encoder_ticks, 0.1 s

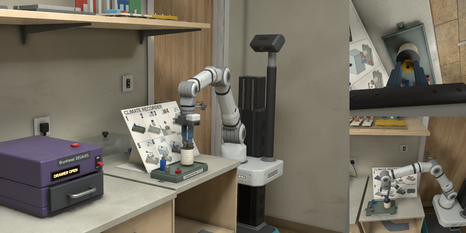R joints -10 31 70 0 79 -159, 660 103 138, 0 0 -100, 19 98 0, 23. Torso joints 299. Camera 2297 1236 555, -80 -58 -15, -59 81 0
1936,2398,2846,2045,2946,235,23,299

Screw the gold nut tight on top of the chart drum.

1936,2400,2853,2045,2937,235,0,299
